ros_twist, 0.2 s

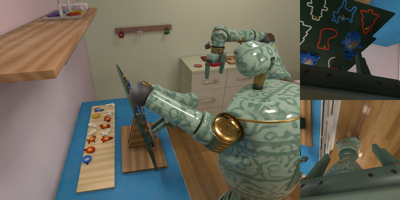R 399 -154 400, 1 2 -100, -4 -100 -2, 110. L 411 271 235, 41 69 -60, -86 51 0, 29. Base. Camera -238 787 862, 69 -53 -49, -63 -78 -4

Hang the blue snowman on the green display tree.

right_twist: {linear: {x: 0.000, y: 0.000, z: 0.000}, angular: {x: 0.00, y: 0.00, z: 0.00}}
right_gripper: {position: 0.110}
left_twist: {linear: {x: 0.030, y: 0.052, z: -0.017}, angular: {x: 0.00, y: 0.00, z: 0.00}}
left_gripper: {position: 0.000}
cmd_vel: {linear: {x: 0.000, y: 0.000}, angular: {z: 0.00}}
